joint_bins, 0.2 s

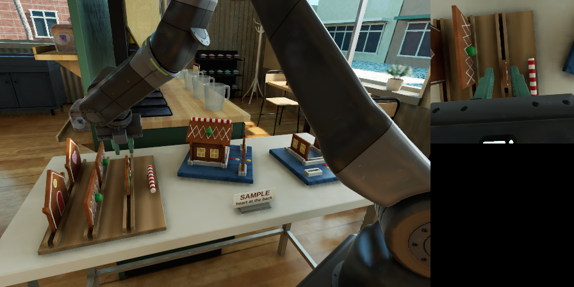R joints -29 51 72 -30 43 69, 704 203 117, 42 -16 -89, -35 -94 0, 27. Torso joints 441. Base. Camera 44 390 429, 71 -57 -41, -61 -79 4

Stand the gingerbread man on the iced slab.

128 129 130 124 124 132 64 128 128 128 128
